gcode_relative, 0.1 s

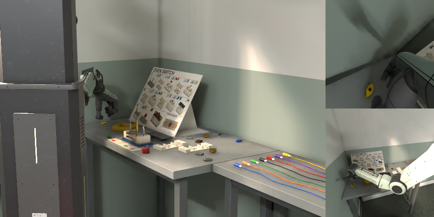R 785 -33 29, 3 -1 -100, 89 -46 4, 26, tips 22 25 129, 22 87 131, 8 52 89, -14 49 80. Base. Camera -1642 -491 545, 98 7 -19, 7 -100 0

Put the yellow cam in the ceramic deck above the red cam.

G91 G1 X1.2 Y3.4 Z-5.8 A0.0 B0.0 C0.0 S25.6
